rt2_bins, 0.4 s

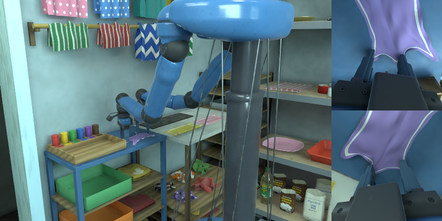R 587 -69 743, 0 0 -100, 72 70 0, 51. L 573 83 743, 0 -1 -100, -93 37 -1, 49. Base. Camera -752 1151 1323, 66 -71 -24, -73 -68 -1

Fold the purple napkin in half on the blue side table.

0 132 124 128 128 128 101 97 130 132 127 128 128 149 101 128 128 128
